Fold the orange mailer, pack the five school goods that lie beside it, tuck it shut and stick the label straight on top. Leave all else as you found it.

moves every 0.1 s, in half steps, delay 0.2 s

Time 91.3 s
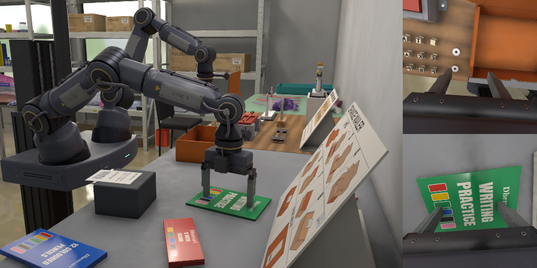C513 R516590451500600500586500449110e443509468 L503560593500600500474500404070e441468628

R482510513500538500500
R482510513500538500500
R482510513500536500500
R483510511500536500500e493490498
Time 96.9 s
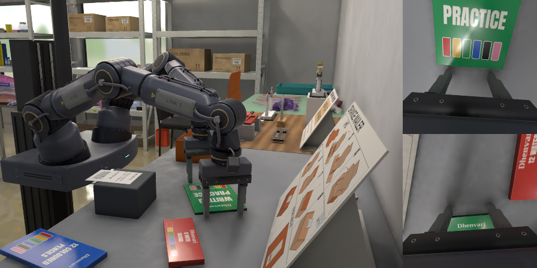C513 R513591433499600503402500480070e446514469 L502591485501600498402500479070e470513556

R496496508 L500500494
R499488509 L499490496
R500474511 L499478496
R500458511 L499458496
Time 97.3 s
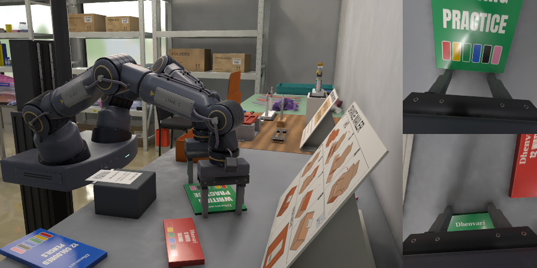C513 R512591434499600502402500480070e446512469 L502591484500600499402500480070e469516554

R499450509 L499448496
R497464510 L497462497
hold
L499492496
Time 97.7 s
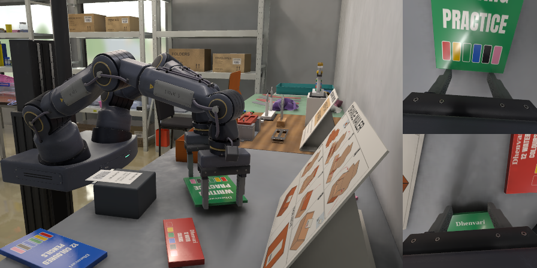C513 R512584434500600502402500480070e445510470 L502585484501600499402500479070e468513554

hold
hold
R490470525502502499500 L494468513497502499500
R481444541502504499500 L488442530497504499500
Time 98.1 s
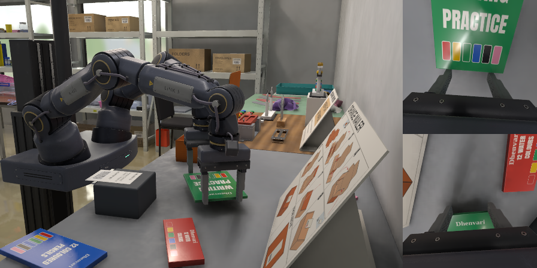C513 R512583434499600502402500480070e444509470 L502583484501600499402500479070e468513554

R469444561502506499500 L480444550497508499500
R461468572503510501500 L476464562497510499500
R459480577503510501500 L476476567498510501500e510446573
R457478580503510501500 L475476569498510501500
